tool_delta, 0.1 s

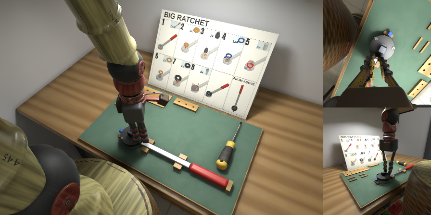R -99 588 403, 0 100 -1, 1 1 100, 14. Camera 654, -4 75 66, 100 6 0

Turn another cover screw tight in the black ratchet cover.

R502503501500500438501
